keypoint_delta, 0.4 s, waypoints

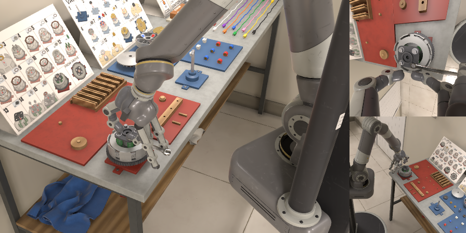R -136 738 867, -34 92 18, 81 38 -44, 15, tips 0 -20 158, 30 124 158, 0 18 160, -30 124 158. Base. Camera 862, 0 61 79, 100 -1 0

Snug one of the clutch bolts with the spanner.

R477500489545499552524502520t500499500i500501499m500500500r500500500 B500500500
